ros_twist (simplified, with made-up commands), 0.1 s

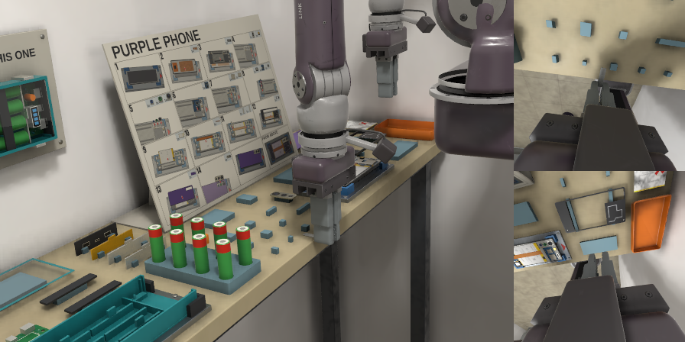R 371 -255 127, -1 0 -100, 0 -100 0, 12. L 279 193 11, 0 0 -100, -5 -100 0, 8. Base. Camera -137 954 394, 54 -78 -31, -83 -55 -7

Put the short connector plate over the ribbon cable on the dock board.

right_twist: {linear: {x: 0.000, y: 0.000, z: 0.000}, angular: {x: 0.00, y: 0.00, z: 0.00}}
right_gripper: {position: 0.012}
left_twist: {linear: {x: -0.003, y: 0.000, z: 0.080}, angular: {x: 0.00, y: 0.00, z: 0.00}}
left_gripper: {position: 0.005}
cmd_vel: {linear: {x: 0.000, y: 0.000}, angular: {z: 0.00}}
